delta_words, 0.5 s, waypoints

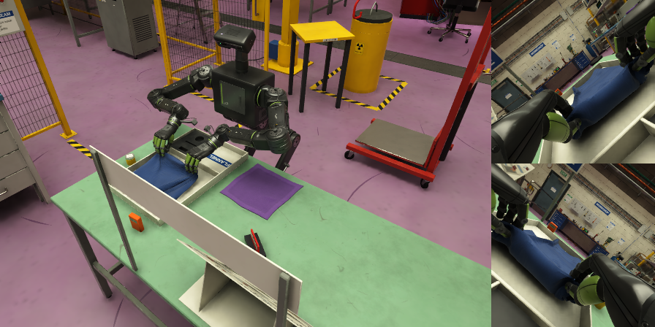R -406 997 1345, -21 89 -41, -41 -46 -79, 0, tips 20 45 122, 22 61 127, 4 57 127, -13 50 122, -28 52 109. L -263 1000 1229, -36 89 -28, 70 45 55, 0, tips 21 -46 121, 18 -63 127, 5 -57 126, -12 -51 122, -27 -52 109. Base. Camera 1055, -1 62 78, 100 2 0

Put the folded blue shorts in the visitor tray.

R right 5 down 10 away 6 tipaway 1 tipright 1t500529484i498475490m500488494r500500500l500499500 L right 5 down 10 away 7 tipaway 1 tipright 1t499476486i502526489m501511495r500500500l500500500 B500500500
